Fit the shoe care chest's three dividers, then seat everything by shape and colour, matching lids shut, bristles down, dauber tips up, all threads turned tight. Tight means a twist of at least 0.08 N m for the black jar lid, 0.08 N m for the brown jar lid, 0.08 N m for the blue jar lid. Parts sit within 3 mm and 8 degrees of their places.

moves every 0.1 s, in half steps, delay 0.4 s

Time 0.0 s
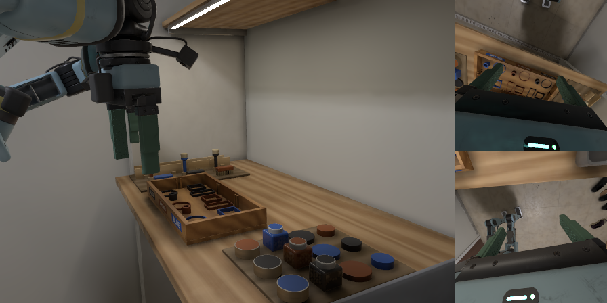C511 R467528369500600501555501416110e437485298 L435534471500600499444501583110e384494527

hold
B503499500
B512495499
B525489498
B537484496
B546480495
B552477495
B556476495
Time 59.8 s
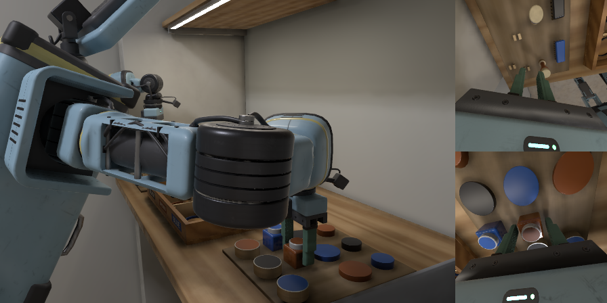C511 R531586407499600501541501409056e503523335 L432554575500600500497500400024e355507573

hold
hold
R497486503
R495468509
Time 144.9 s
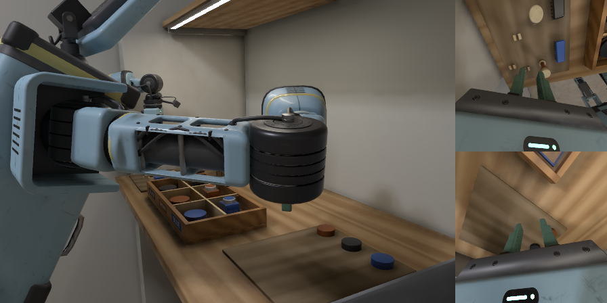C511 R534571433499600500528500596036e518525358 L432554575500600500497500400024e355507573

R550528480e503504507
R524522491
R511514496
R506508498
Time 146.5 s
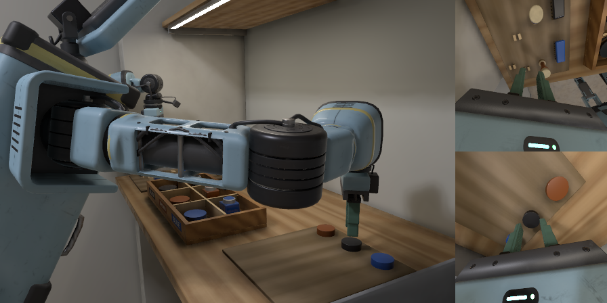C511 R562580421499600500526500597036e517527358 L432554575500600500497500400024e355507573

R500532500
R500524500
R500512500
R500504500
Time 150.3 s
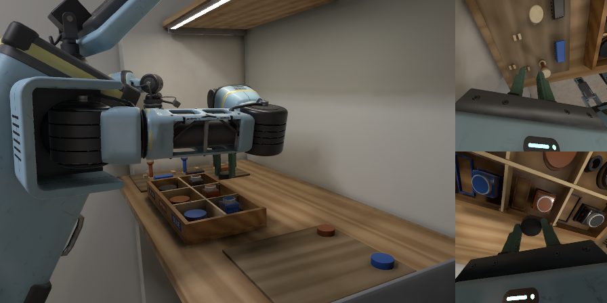C511 R494569502500600499417500555040e517525426 L432554575500600500497500400024e355507573

R448518563502472499500
R467524541500480500500
R483520522501490502500
R493514509
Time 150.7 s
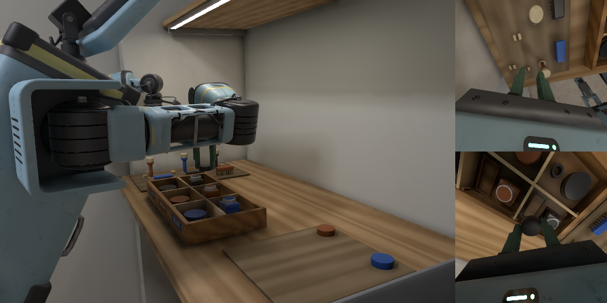C511 R479568520500600499405500530040e504522446 L432554575500600500497500400024e355507573

R495508504
R499504503
hold
hold
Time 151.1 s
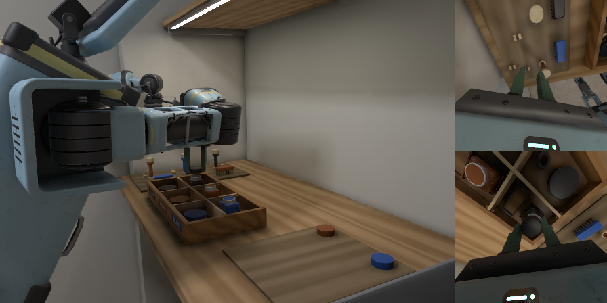C511 R472572528499600499402500518040e495524455 L432554575500600500497500400024e355507573

hold
hold
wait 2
R499510498
R499520498499498498500
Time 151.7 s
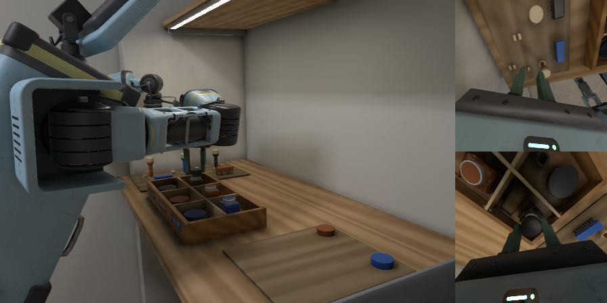C511 R472573529499600499402499518040e494524455 L432554575500600500497500400024e355507573

R500518500
R500510500
R500506500
hold
hold
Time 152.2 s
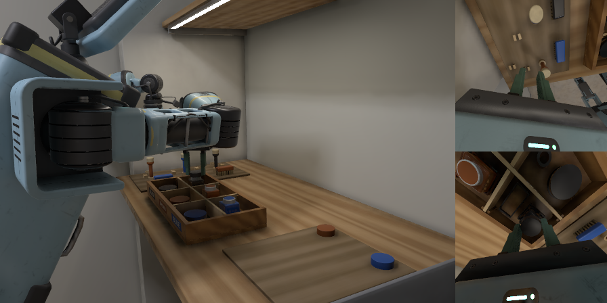C511 R472575528500600499402500518040e495526455 L432554575500600500497500400024e355507573

R500500500502534499500e502496499
R500500500502568499500
R500500500500590500500
R500500500500600500500
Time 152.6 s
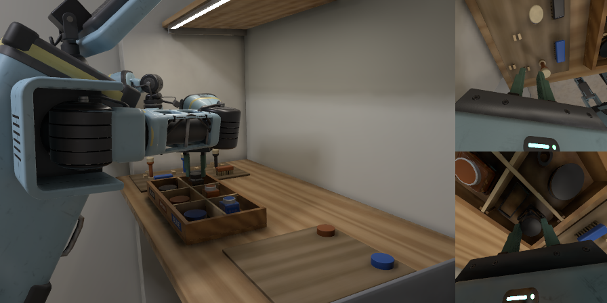C511 R472577528500600499401500517040e494526455 L432554575500600500497500400024e355507573

R500500500499604498500e500500500
R500500500499604498500
R500500500501606497500
R500500500501606497500
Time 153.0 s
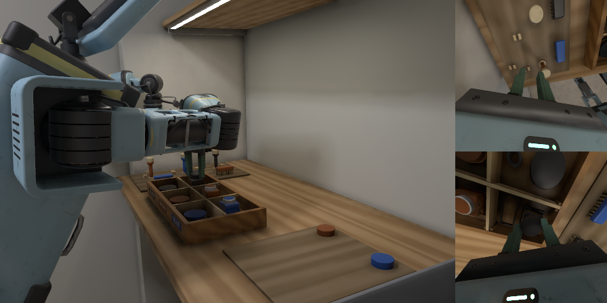C511 R472577528500600499424500565040e494527455 L432554575500600500497500400024e355507573

R502500499500604500500
R502500499500606500500e500502500
R500500500499606498500
R500500500499604498500
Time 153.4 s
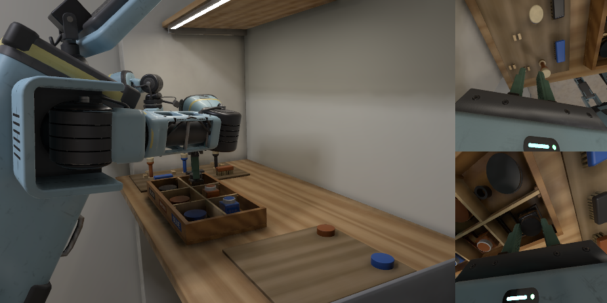C511 R472577528500600500492500600040e494528455 L432554575500600500497500400024e355508573

R500500500500604500500
R502500499500606500500
R500500500500606500500e498506501
R500502500499606498500
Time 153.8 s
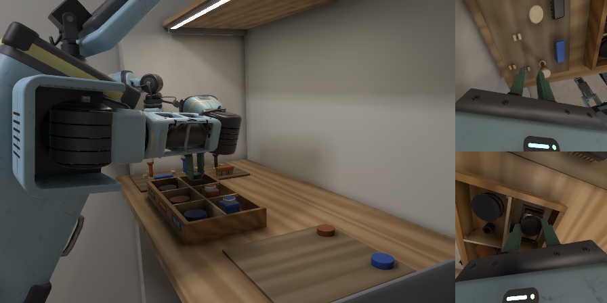C511 R472577529500600500566500575040e494529455 L432554575500600500497500400024e355507573

R500500500499606498500
R500500500500604500500
R500500500500604500500e497510499
R499500498500606500500
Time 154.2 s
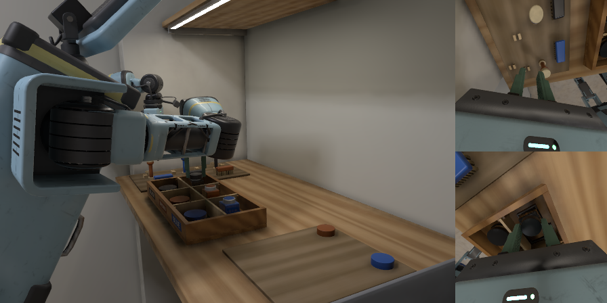C511 R472577529500600500600500506040e494532455 L432554575500600500497500400024e355507573

R499500498499606498500e502496499
R500500500499606498500e504488499
R502500499499606498500
R502500499500606500500
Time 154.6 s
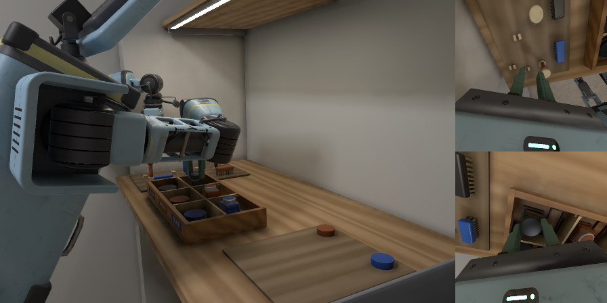C511 R472577529500600500574500433040e493534455 L432554575500600500497500400024e355507573

R500502500500606500500e497510499
R500500500499602498500
R500500500499594498500
R500500500500580500500
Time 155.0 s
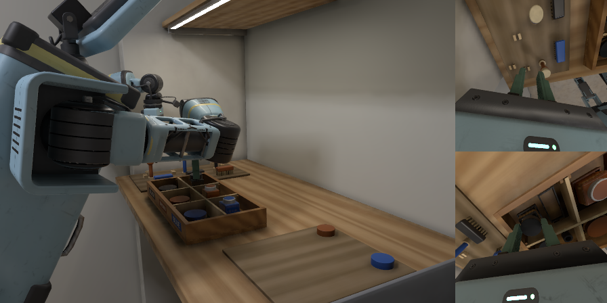C511 R472577528500600499503499400040e493534455 L432554575500600500497500400024e355507573

R500500500500546500500
hold
R500500500499502498500
hold
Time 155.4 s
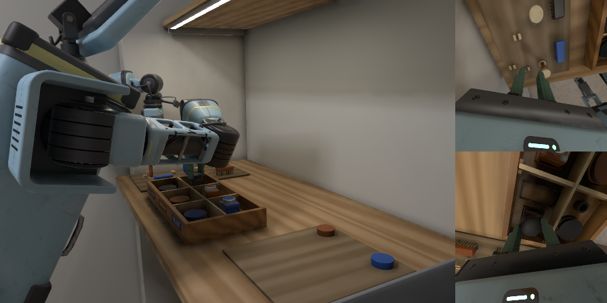C511 R472577529500600499435499424040e492536456 L432554575500600500497500400024e355507573

R500500500500500500500
R500500500500500500510
R500500500500500500508
hold
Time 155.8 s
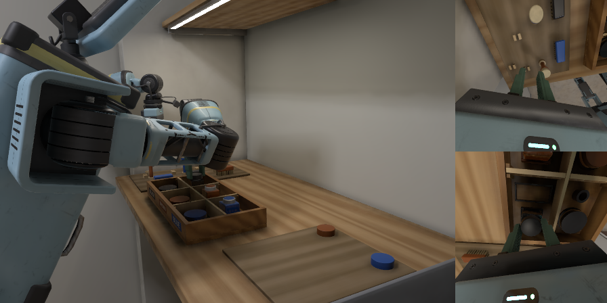C511 R472577529500600499426500433040e491537456 L432554575500600500497500400024e355507573

hold
R500500500500494500500
R500500500501466502500
R500500500501434502500e507486497
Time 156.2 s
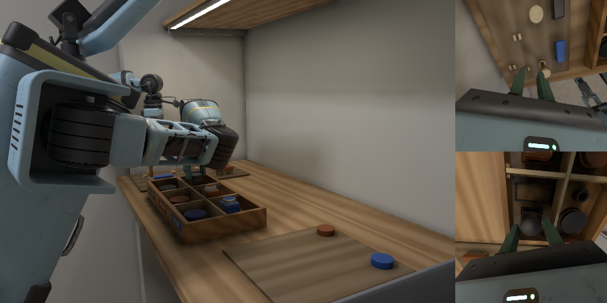C511 R472577529500600499426500433048e491537456 L432554575500600500497500400024e355507573

R500500500500410500500
R500500500500396500500
R500500500501392502500
R500500500501392502500e506486500
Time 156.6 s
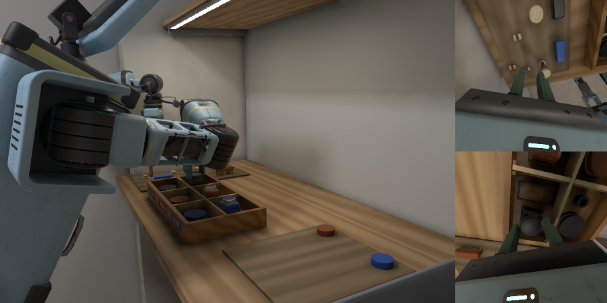C511 R472577529499600500439499421048e491537456 L432554575500600500497500400024e355507573

R500500500500392500500
R500500500500390500500
R499500498498390501500
R500500500498390501500e502488499
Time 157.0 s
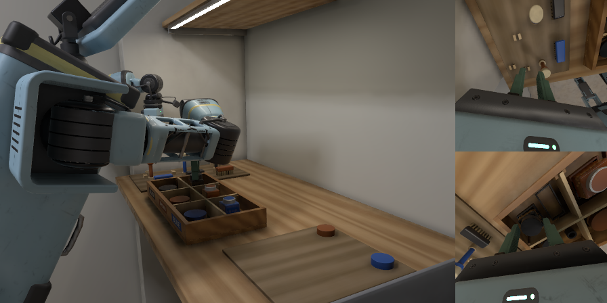C511 R472577529500600500511500401048e493534455 L432554575500600500497500400024e355507573

R500500500501390502500
R502500499501392502500
R500500500500392500500e504486499
R500500500500392500500
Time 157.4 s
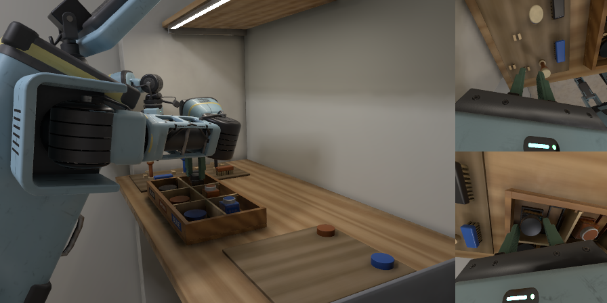C511 R472577528500600499581499441048e493532455 L432554575500600500497500400024e355507573

R500498500500390500500
R500500500499390503500
R500500500499392503500
R500500500500392500500e502490499
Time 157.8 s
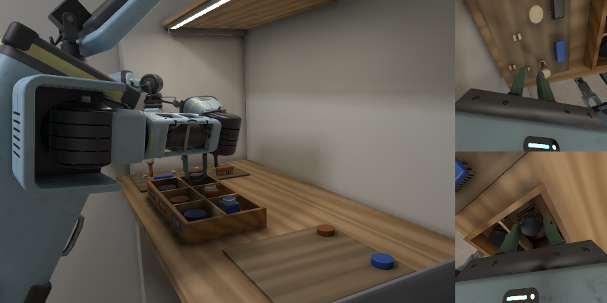C511 R472577528500600500598500519048e494530455 L432554575500600500497500400024e355507573

R500500500502390499500
R500500500501392502500
R500500500501402502500
R498500501500418500500e500490500
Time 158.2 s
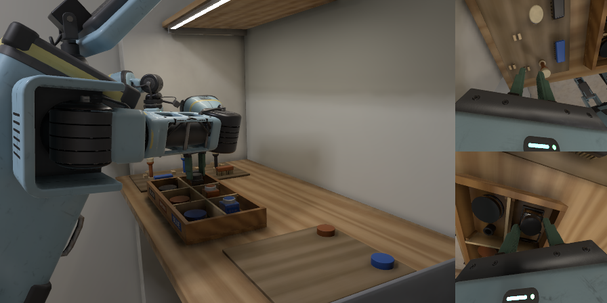C511 R472577528499600499561501579048e494529455 L432554575500600500497500400024e355507573

R500500500500452500500
hold
R500500500500498500500
hold
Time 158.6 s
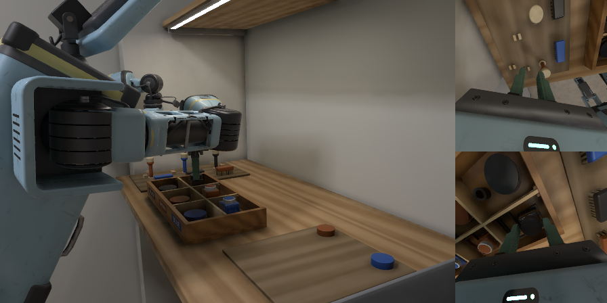C511 R472577528500600500479500598048e495527455 L432554575500600500497500400024e355507573

R500500500500500500487
R500500500
hold
hold
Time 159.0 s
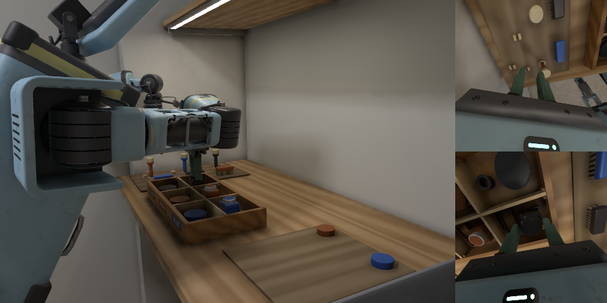C511 R472577528500600500465500594048e495526455 L432554575500600500497500400024e355507573

R500500500500506500500
R500500500500534500500
R500500500500566500500
R500500500499588498500
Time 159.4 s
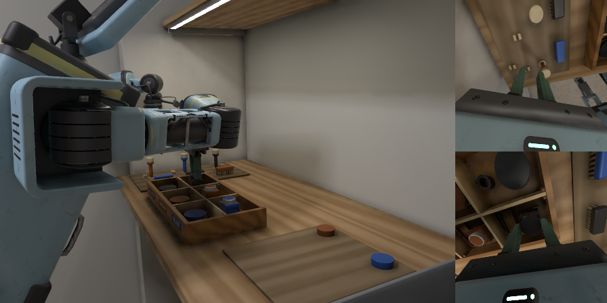C511 R472577528500600500465500594040e495526455 L432554575500600500497500400024e355507573

R500500500499602498500e498504501
R500500500499608498500
R500500500500608500500
R500500500500606500500e500504500
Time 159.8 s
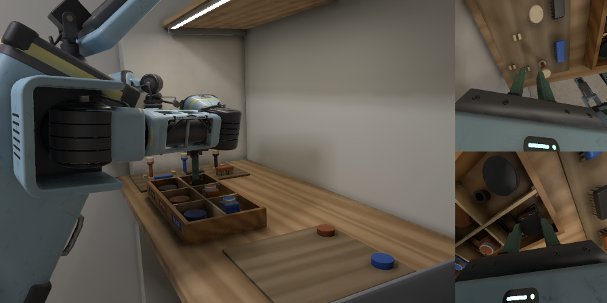C511 R472577528500600500499500600040e495527455 L432554575500600500497500400024e355507573

R500502500499608498500
R500500500499608498500
R500500500499608498500
R500502500500608500500e500504500
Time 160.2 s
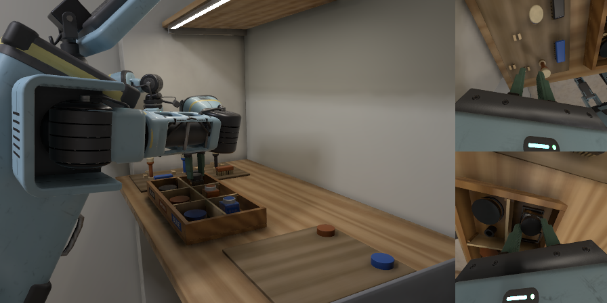C511 R472577529500600500564501577040e494529455 L432554575500600500497500400024e355507573

R500502500500608500500
R500502500500608500500
R500500500499606498500
R500502500499608498500
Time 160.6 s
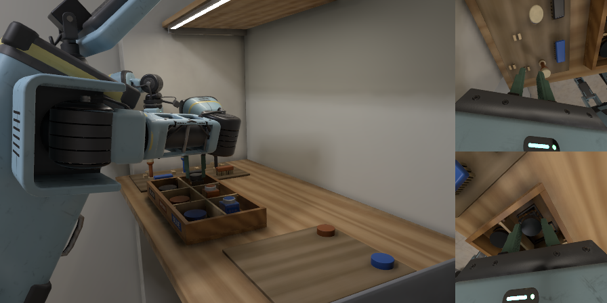C511 R472577529500600499600500497040e494530455 L432554575500600500497500400024e355507573

R500502500500608500500e498506501
R500502500500608500500
R500502500500608500500
R500502500499608498500
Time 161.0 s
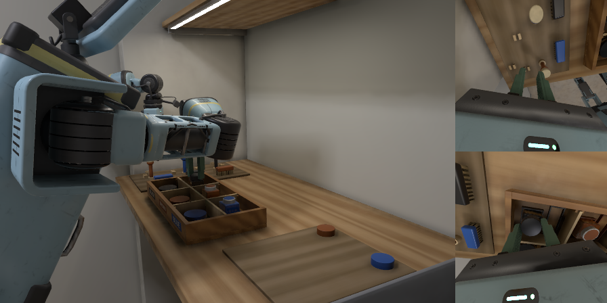C511 R472577529500600499566499425040e493532455 L432554575500600500497500400024e355507573

R500502500499606498500e494510502
R500502500500596500500
R500502500500580500500
R500502500500548500500
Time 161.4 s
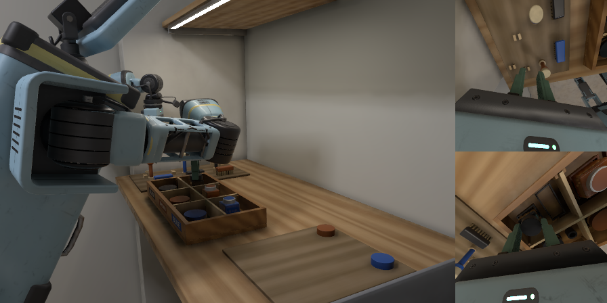C511 R472578529500600500491500400040e493534455 L432554575500600500497500400024e355507573

R500500500500520500500
hold
hold
R500500500500500500510
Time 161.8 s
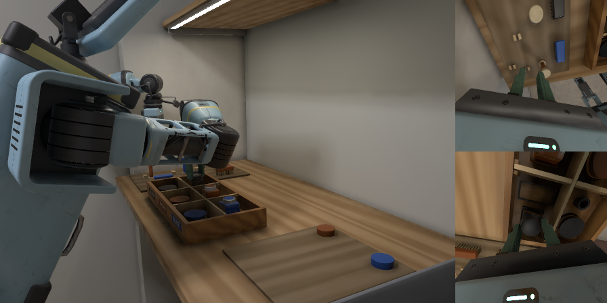C511 R472578529500600499433499426041e492537456 L432554575500600500497500400024e355507573

R500500500500500500508
hold
hold
hold
